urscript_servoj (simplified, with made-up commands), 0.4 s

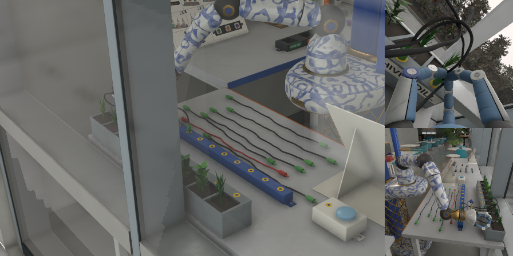R joints 38 73 -5 73 128 63 -77, 717 -336 122, 99 8 -13, 12 -95 29, 2, tips 0 -13 133, 1 2 134, -10 5 132. Torso joints 576. Base. Camera 1569 1371 1013, -50 -73 -47, -81 58 -5
servoj([0.6599, 1.2682, -0.0929, 1.2819, 2.2350, 1.0985, -1.3510])
rq_move(252)
set_thumb([0.000, -0.013, 0.133])
set_index([0.001, 0.002, 0.134])
set_middle([-0.010, 0.005, 0.132])
set_torso([0.576])
set_base([0.000, 0.000, 0.0000])

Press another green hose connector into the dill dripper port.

servoj([0.6316, 1.2744, -0.1333, 1.2809, 2.2615, 1.1150, -1.5623])
rq_move(255)
set_thumb([0.000, -0.004, 0.126])
set_index([-0.012, -0.007, 0.121])
set_middle([0.002, -0.001, 0.124])
set_base([0.000, 0.000, -0.0002])
